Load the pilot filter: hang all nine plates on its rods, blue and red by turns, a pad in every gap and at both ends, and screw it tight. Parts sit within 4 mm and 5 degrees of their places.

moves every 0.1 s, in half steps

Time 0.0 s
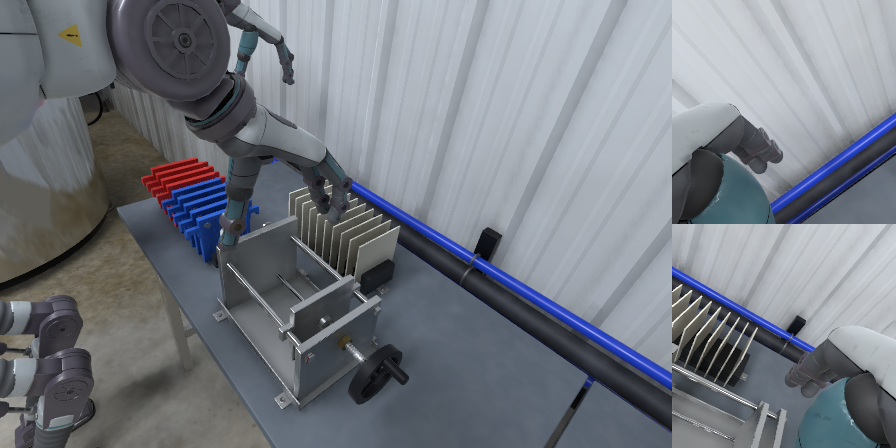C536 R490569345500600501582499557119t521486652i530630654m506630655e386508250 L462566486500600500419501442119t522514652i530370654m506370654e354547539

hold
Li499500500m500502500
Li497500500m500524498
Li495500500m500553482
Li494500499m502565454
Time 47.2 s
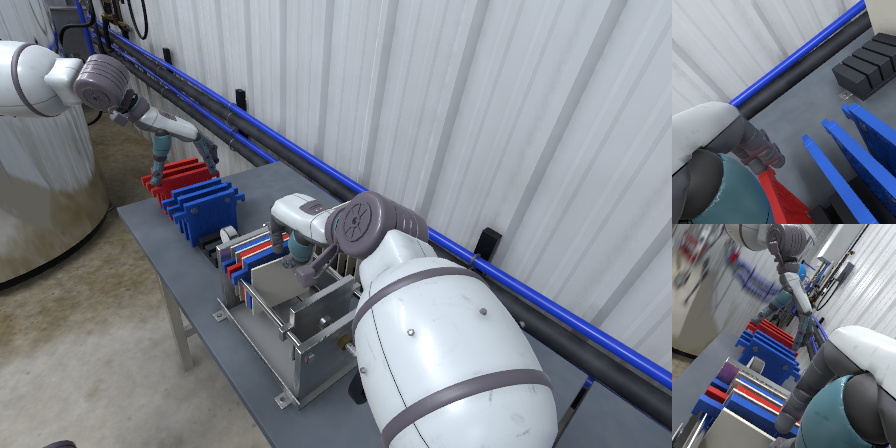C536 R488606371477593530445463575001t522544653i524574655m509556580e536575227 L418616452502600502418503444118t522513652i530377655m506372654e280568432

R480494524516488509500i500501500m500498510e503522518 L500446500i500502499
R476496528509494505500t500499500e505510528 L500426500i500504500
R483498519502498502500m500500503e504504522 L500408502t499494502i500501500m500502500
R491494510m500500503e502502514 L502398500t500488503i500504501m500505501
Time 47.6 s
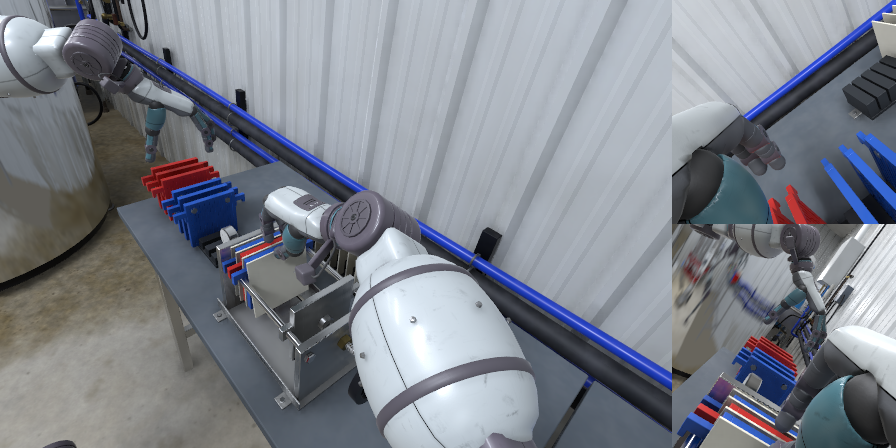C536 R484604376471589535443455569003t522542653i524575655m509554590e537578231 L418598452502600502418503443114t521511653i530379655m506373654e281567433

R498484502e502492502 L503394495t500493501i500501500m500503500
R505472505 L512396486t500496500m500505500e539478524
R511466516495502497500 L528406471t500499499m500504500
R523470541491506493500 L545428454t500501500m500501500
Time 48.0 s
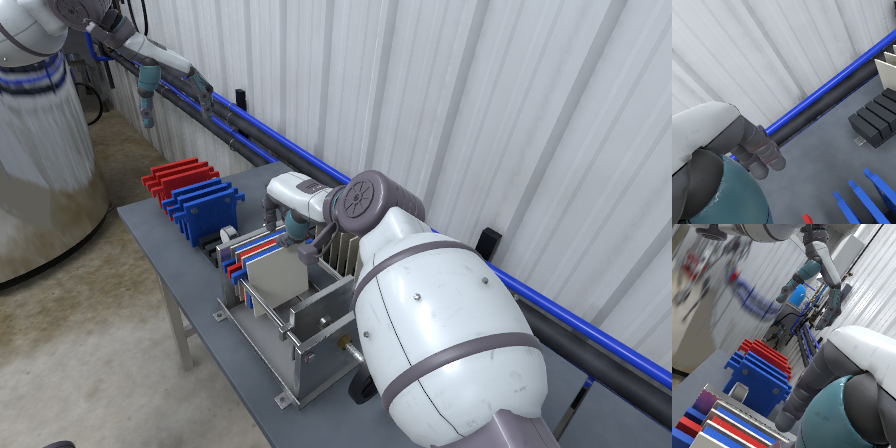C536 R486598378473590533443457570003t522541653i524575655m509554592e538575234 L422576447502600502418503443103t521504653i530381655m506379655e289563438

R536484567488508492500m500500501 L558458437t500496501i500504500m500501500
R547490585486508490500e511468591 L567480426t500499500i500501500m500501500e579470535
R550496593484510491500e508462598 L570494421t500499500m500501500e585464534
R551496595486510488500e503460599 L569498419t500495500i500502500m500503500e589468532
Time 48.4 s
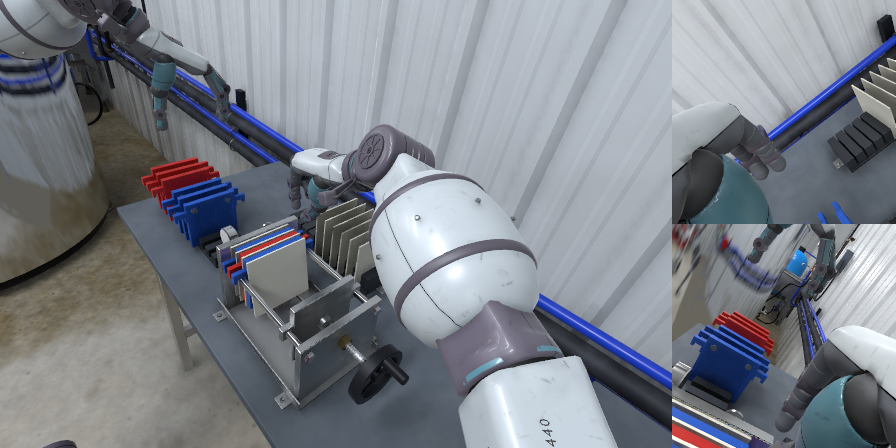C536 R496597396480595524445469578003t522541653i524575655m509554593e540568252 L436572431502600502418502443101t521502654i530382655m506379654e306557446

R551496595486510488500e497460600 L569500419t500490501i500506501m500504500e596472528
R551506595486510488500e491466601 L569500419498500500500t500502500i500498500m500501500e599472524
R551516595486510488500e486472600 L571502419e605470521
R547526585488510488500e483478594 L572502421t500506499
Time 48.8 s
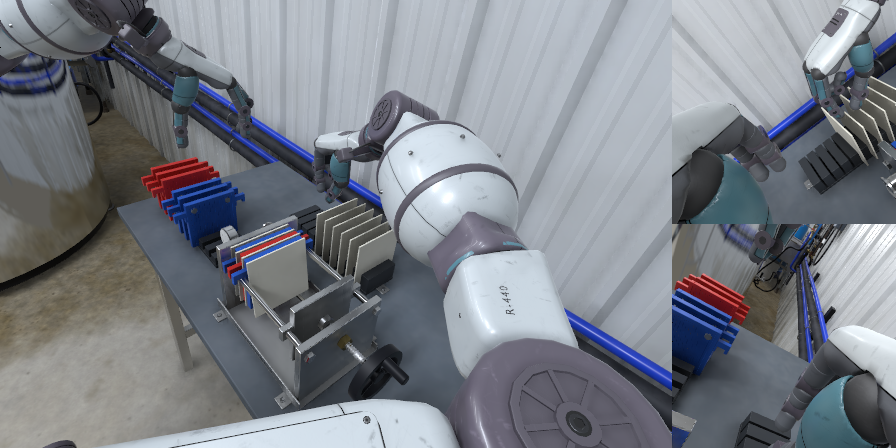C536 R506598414488598515448480583003t522541653i524575655m509554593e538562274 L449572416501600501418502443099t521501654i530382655m506381654e328550451

R539534573488510488500 L569500419
R530532556492508489500 L569498419
R521524539495506493500 L569500419
R514516522 L569500419e614472491
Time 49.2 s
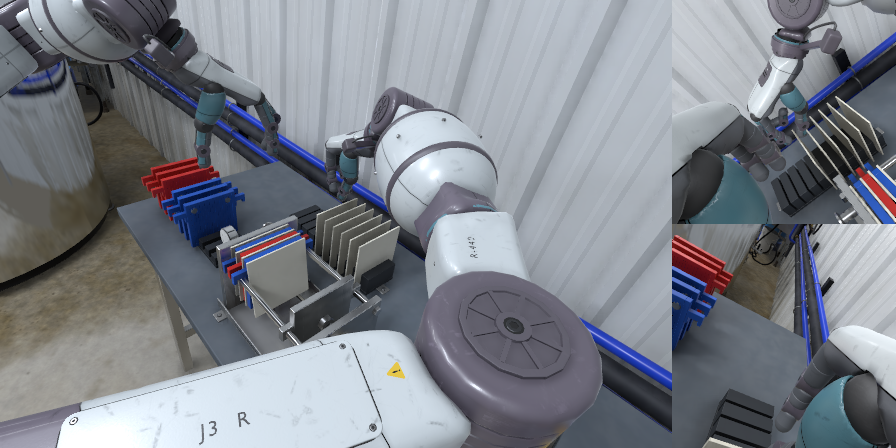C536 R513605426494599508452490587003t522541653i524575655m509554593e535560289 L464572399501600501418502443101t521503653i530381655m506381654e353545453

L569500417e611466483
L569500417e612468477
R500500498500500498500 L569500419e613474471
L565498426e602478469
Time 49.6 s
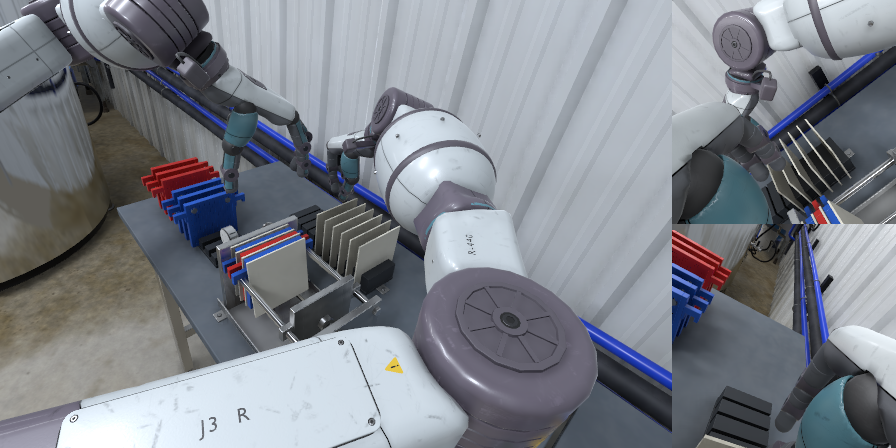C536 R513605427495600508452491587003t522541653i524575655m509554593e535560290 L481572379501600501418502443101t521503653i530381655m506381654e378538448

L556502436e586482469
L542500450
L529500465
L517500481
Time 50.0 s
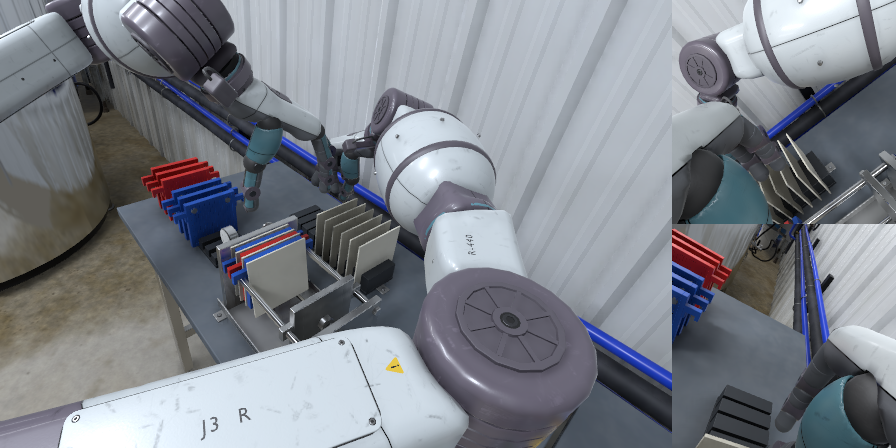C536 R513606427495600508452491587003t522541653i524575655m509554593e535560290 L490572369501600501418502443101t521503653i530381655m506381654e393535442

hold
R500500502 L500500500
hold
hold
L500498500t500504500i500496500m500496500
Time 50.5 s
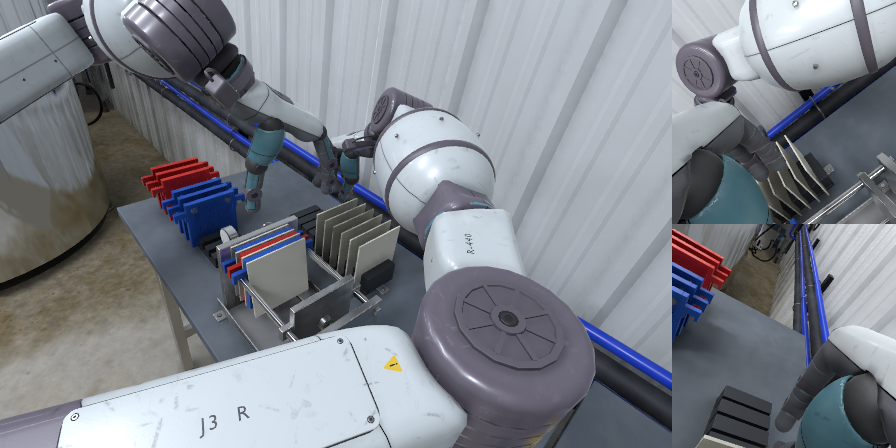C536 R513605427495600508452491587003t522541653i524575655m509554593e535560290 L490572369502600501418502443101t521503653i530381655m506381654e394535441

L500496500t500507500i500493500m500492500
Lt500510498i500495500m500490500
Lt500510497i500491497m500489498
Lt500511495i500489495m500490496
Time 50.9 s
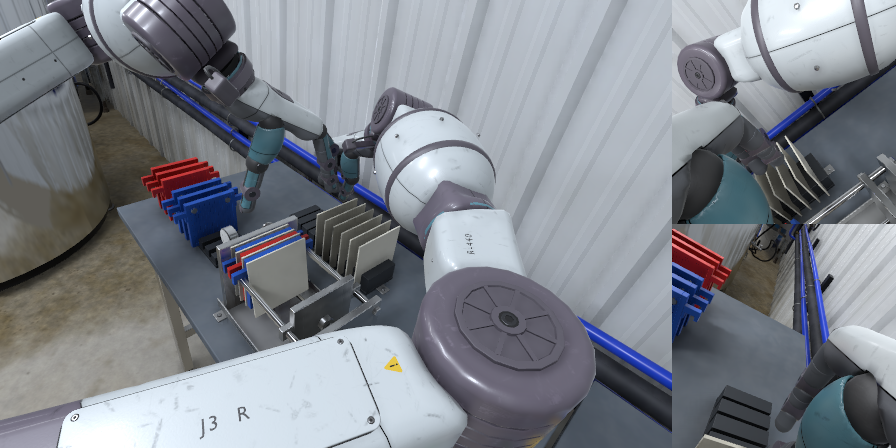C536 R513605427495600508452491587003t522541653i524575655m509554593e535560290 L490572369502600501418502443119t521513652i530373654m506370654e394535441

Li500491496
Lt500504498
Lm500499500
hold
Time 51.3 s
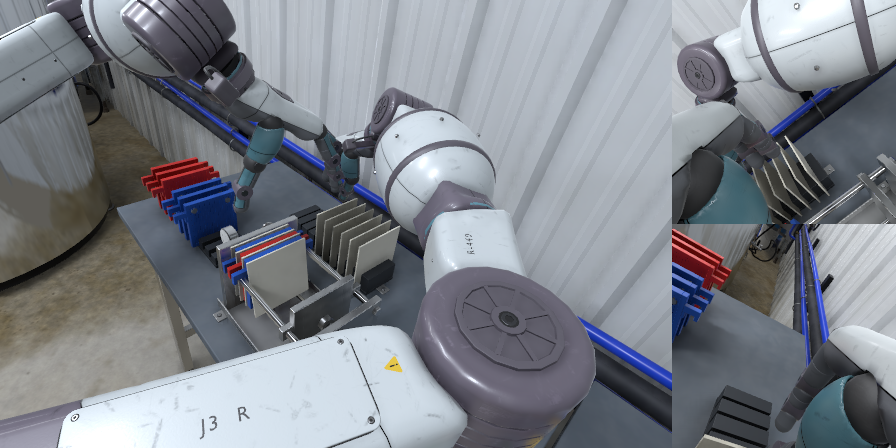C536 R514605427495600508452491587003t522541653i524575655m509554593e535560290 L490572369502600501418502443119t521520648i530364650m506363651e394535441

L500500502
L499502504498502500500
L497502507496502501500
L496504511494502499500e486522513
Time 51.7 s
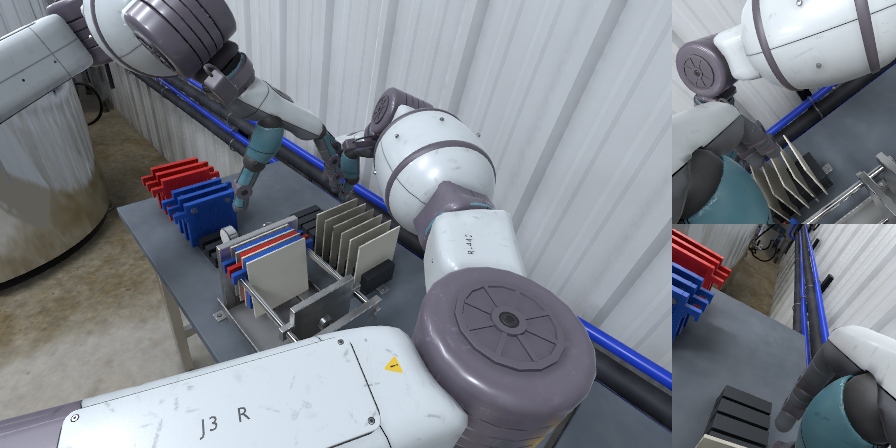C536 R514605427495600508452491587003t522541653i524575655m509554593e535560290 L490572369501600499417501444119t521520649i530364650m506363651e393536442

L494504513494500499500e488532514
L492506515492500499500e486536515
L493508517492502499500e477534518
L492506522489502498500e473540519
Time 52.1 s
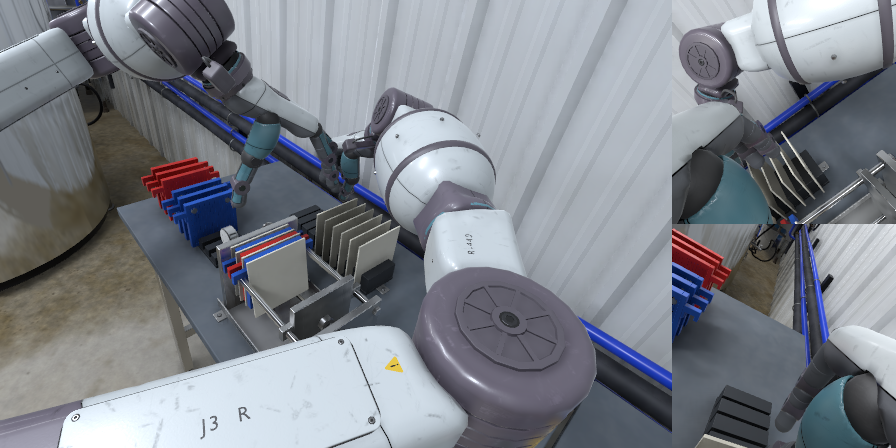C536 R514605427495600508452491587003t522541653i524575655m509554593e535560290 L488573373502600493416498445119t521520649i530364650m506363651e390543445

Re500496498 L488508524489502498500e469544519
L487510529488502498500e465550520
L487510531488502498500e463548519
L484514535488500498500e457552520
